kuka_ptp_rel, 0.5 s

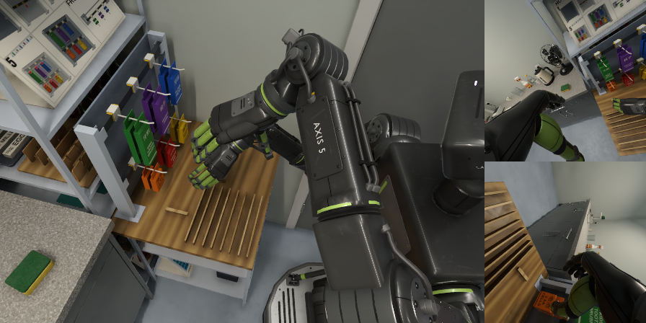R joints 15 20 8 117 48 -82 -80, 514 -255 214, 69 -17 -71, 25 97 0, 63, tips 15 8 124, 21 86 126, 4 86 125, -12 85 121, -27 88 109. L joints 135 4 -84 78 97 -98 74, 422 -67 583, 0 0 -100, -100 0 0, 96, tips 15 12 123, 21 -106 124, 4 -106 125, -13 -107 122, -28 -104 102. Torso joints 460. Base. Camera 418 304 1044, -2 -59 -80, -100 -2 4

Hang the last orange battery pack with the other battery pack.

END
